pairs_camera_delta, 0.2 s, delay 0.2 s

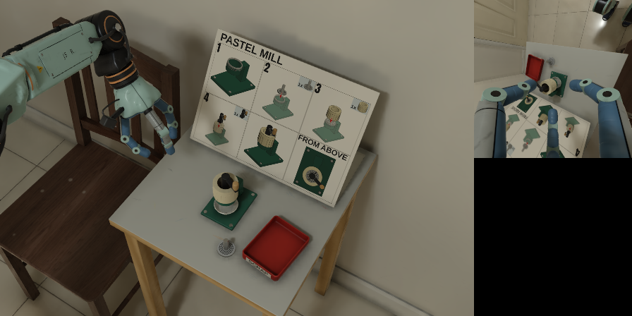R -154 -29 1137, 40 79 46, -48 -24 84, 60, tips 0 -38 146, 33 19 147, -33 19 146. Base. Camera 1128, 0 -62 -79

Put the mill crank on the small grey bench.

position x=+56 y=+8 z=+12 rotation rx=+14.8 ry=+13.7 rz=+23.6 grip=+1 thumb thumb_x=+0 thumb_y=+0 thumb_z=+0 index index_x=+1 index_y=-1 index_z=+0 middle middle_x=+0 middle_y=+0 middle_z=+0
